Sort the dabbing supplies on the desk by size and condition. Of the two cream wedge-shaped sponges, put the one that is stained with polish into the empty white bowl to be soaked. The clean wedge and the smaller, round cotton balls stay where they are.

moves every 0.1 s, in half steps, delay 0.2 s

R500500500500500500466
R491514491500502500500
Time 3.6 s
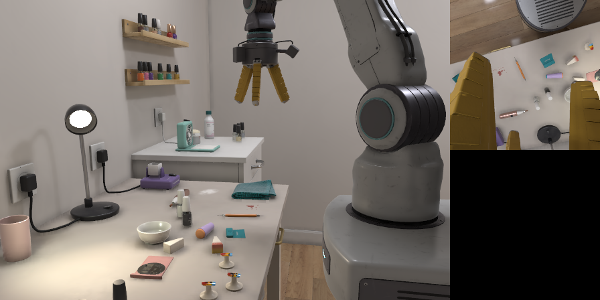C510 R521518497500600500478500402101e552442440

R479534475500508500500
R468556458500512500500
R460570446500512500500
R456576442500510500500
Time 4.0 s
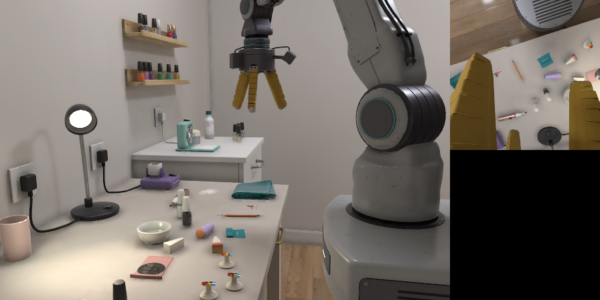C510 R519522494500600500475500403099e551442439

R454576442500510500500
R457576443500512500500
R457578443500512500500
R457578443500512500500
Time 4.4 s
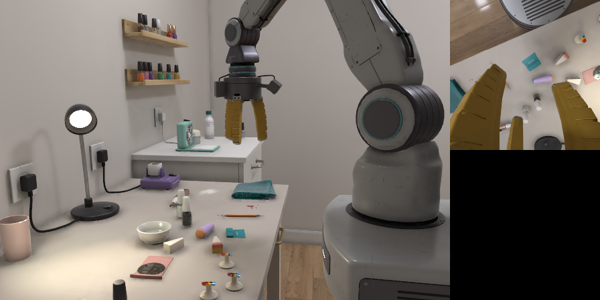C510 R509540480500600500466500406068e546443438

R457578443500510500500
R460580446501510502500
R462584450501512502500
R467582456500512500500
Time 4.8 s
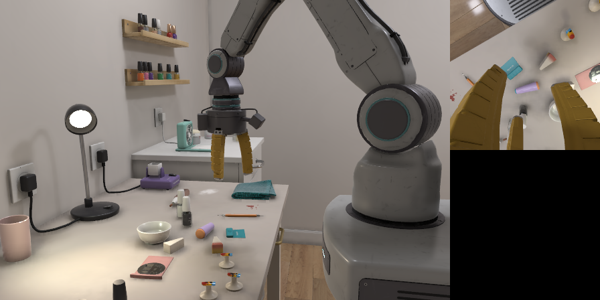C510 R499558467500600500458500409067e535447438

R474578466500510500500
R482564478500510500500
R488548486500512500500
R494528492501508502500
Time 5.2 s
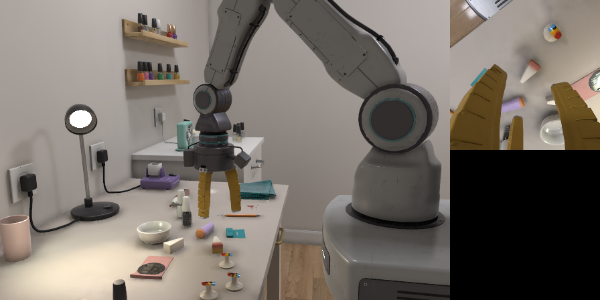C510 R493576458501600500450500413067e522456440

hold
hold
hold
hold
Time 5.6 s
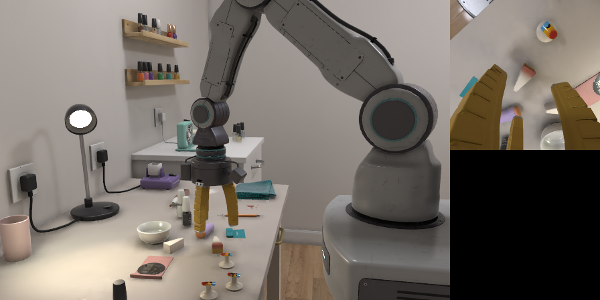C510 R492581456500600500446500416067e517461441

hold
R501530502500500500477
R501556502
R501554502
R501534502
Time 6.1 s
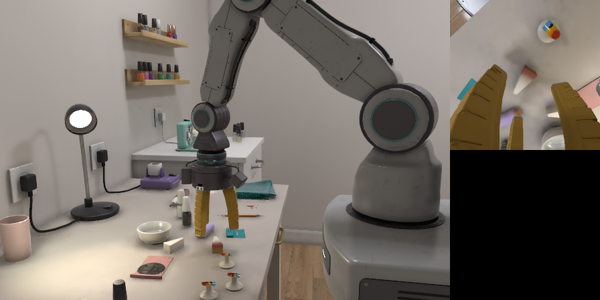C510 R492585457500600500446500416067e516462442

R503516501
hold
hold
R500500500500498500464
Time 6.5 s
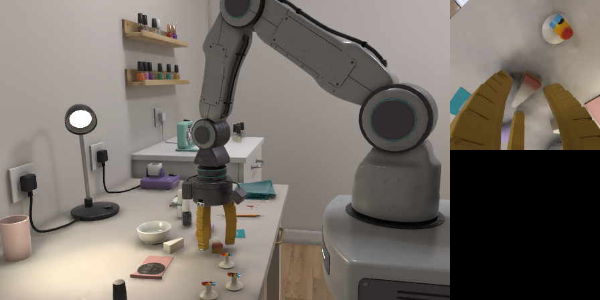C510 R492592457500600500446500416050e512469444

hold
hold
hold
hold
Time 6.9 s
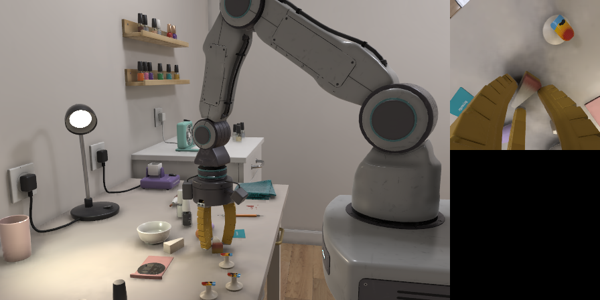C510 R492592457500600500447500415030e512469444

hold
hold
hold
hold
hold
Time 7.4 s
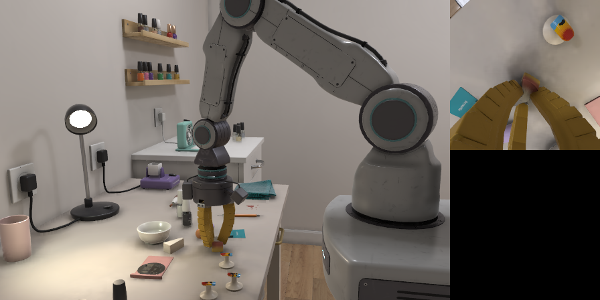C510 R492592457500600500447500415012e512469444

R498480501
R495456503
R481438507
R461434512
R435448523
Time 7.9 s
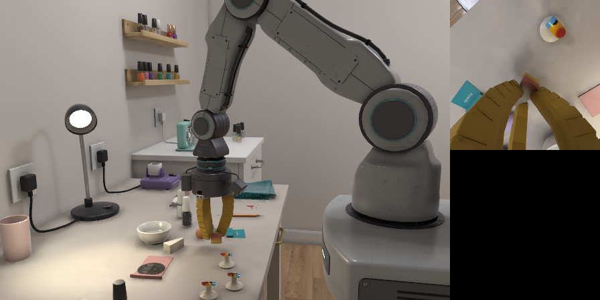C510 R491585457500600500447500415012e514465443

R412470530
R400488533
R401498535
R411506532
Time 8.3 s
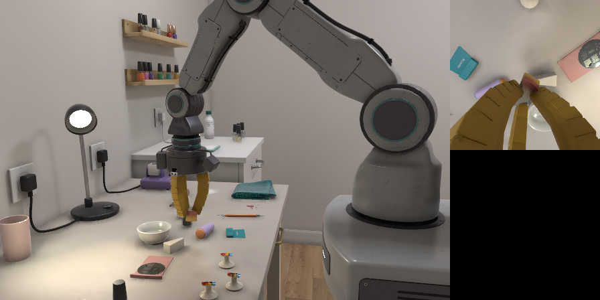C510 R475576462500600500447500415012e514463440

R426514525
R451522518
R472526511
R489516505
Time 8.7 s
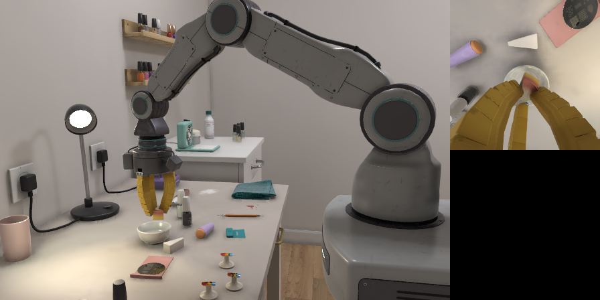C510 R457578468501600500447500415012e505476443

hold
R500498500
hold
R500502500
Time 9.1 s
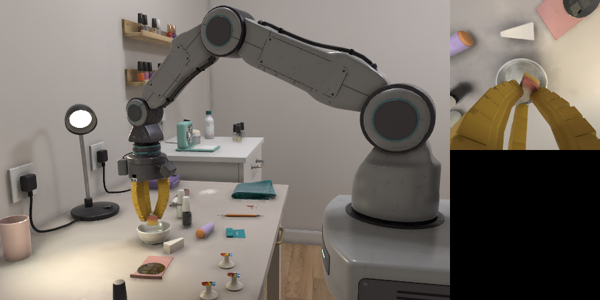C510 R455581469500600500447500415012e502481444

R502514504
R504524505
R504524505
R504516503500500500519
R501508502
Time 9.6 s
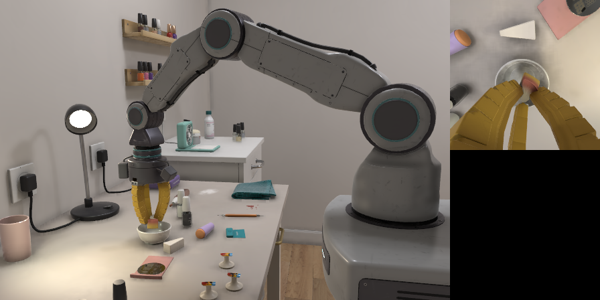C510 R455583470500600500447500415012e502483444

hold
hold
hold
hold
